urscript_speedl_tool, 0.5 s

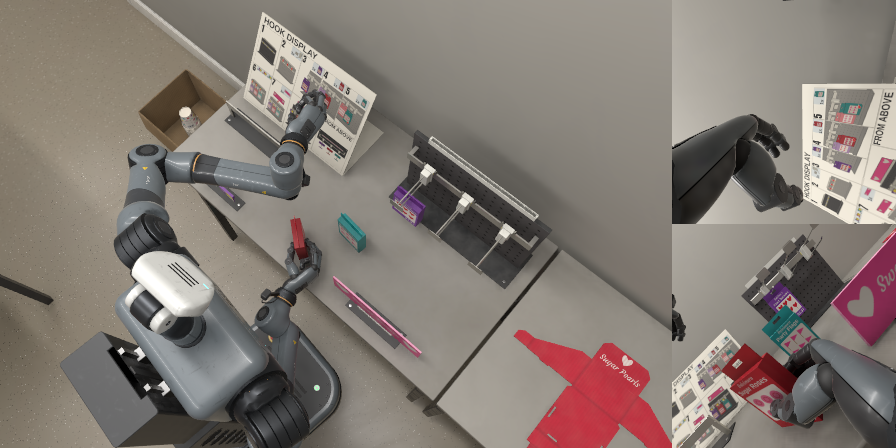R -170 1528 490, -14 10 98, 99 0 14, 22, tips 16 26 124, 25 64 125, 6 65 124, -13 40 64. L -144 1273 773, -33 50 80, -79 32 -52, 54, tips 17 -12 124, 27 -82 125, 6 -82 125, -13 -40 67. Base. Camera 1584, -5 94 34, 100 5 0

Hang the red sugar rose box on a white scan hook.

speedl(in_tool([0.102, -0.003, -0.028, 0.34, -0.06, -0.12]), a=5) # right
rq_move(237) # right
set_thumb([0.000, 0.002, 0.000]) # right
set_index([0.000, -0.004, 0.000]) # right
set_middle([0.000, -0.002, -0.001]) # right
set_ring([0.000, 0.000, -0.009]) # right
speedl(in_tool([0.000, 0.000, 0.000, 0.00, 0.00, 0.00]), a=5) # left
rq_move(112) # left
set_thumb([0.000, 0.000, 0.000]) # left
set_index([0.000, 0.000, 0.000]) # left
set_middle([0.000, 0.000, 0.000]) # left
set_ring([0.000, 0.000, 0.000]) # left
set_base([0.000, 0.000, 0.000])
